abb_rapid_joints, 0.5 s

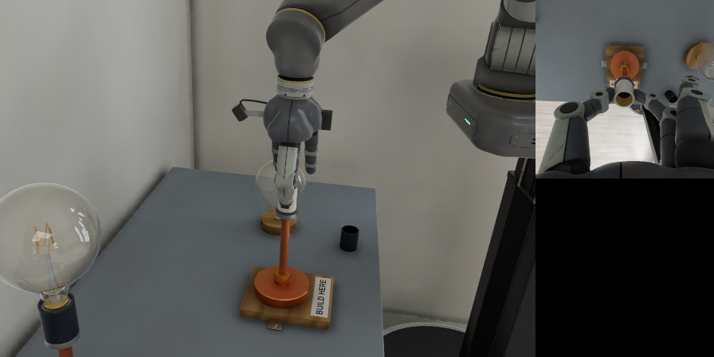R joints -68 43 -50 106 26 61 79, 523 265 247, 0 0 -100, -13 -99 0, 27, tips 0 -27 175, 30 101 174, 0 23 177, -30 106 172. Torso joints 871. Base. Camera 542 1070 656, 2 -90 -44, -100 -4 4
MoveAbsJ [-68.1,43.0,-50.4,105.6,25.6,60.6,79.2], vmax, fine, tool0;
g_MoveTo 26.6;
Set_thumb [0.0,-26.9,175.3];
Set_index [30.3,101.5,174.3];
Set_middle [0.0,22.9,177.2];
Set_ring [-30.3,106.1,171.6];
Set_torso [871.2];
Set_base [0.0,0.0,0.0];

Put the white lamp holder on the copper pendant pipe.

MoveAbsJ [-72.7,47.4,-57.4,105.7,31.1,64.8,99.4], vmax, fine, tool0;
g_MoveTo 32.0;
Set_thumb [0.0,-30.3,175.5];
Set_index [30.3,102.1,174.0];
Set_middle [0.0,26.2,177.3];
Set_ring [-30.3,107.1,171.0];
Set_base [-0.1,0.0,0.0];
